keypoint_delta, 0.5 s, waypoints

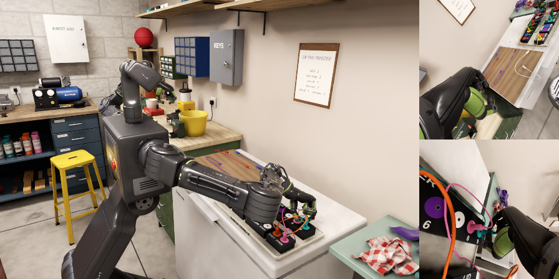R 356 619 812, 18 82 -55, 96 -3 26, 1, tips 17 34 106, 19 56 109, 6 45 63, -10 43 56, -22 42 51. L -229 319 1414, 0 100 -1, -100 0 -1, 12, tips 18 -28 106, 18 -66 108, 7 -44 74, -10 -40 66, -22 -39 59. Base. Camera 686, 0 34 94, 100 0 0

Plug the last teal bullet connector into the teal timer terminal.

R499506502503499500495499498t502513493i502488492r500500500l500500500 L500500500496500500505500500t500500500i501500500m500500500r500500499l500500499 B500500500
